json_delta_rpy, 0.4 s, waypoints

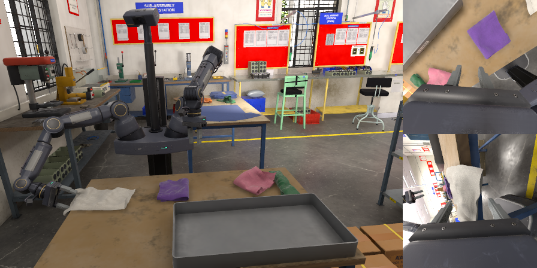R 473 -364 -1, 9 92 -37, -4 -37 -93, 86. L 441 224 248, 14 0 -99, -70 -71 -10, 40. Base. Camera 1581 164 665, -95 7 -32, 9 100 -3

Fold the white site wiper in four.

{"right": {"position": {"x": 4.3, "y": 37.7, "z": -2.7}, "rotation": {"roll": -0.1, "pitch": -0.1, "yaw": 0.0}}, "left": {"position": {"x": 0.1, "y": -0.1, "z": 0.0}, "rotation": {"roll": -0.1, "pitch": 0.0, "yaw": 0.0}}, "base": {"forward": 0.0, "left": 0.1, "turn_left": 0.0}}
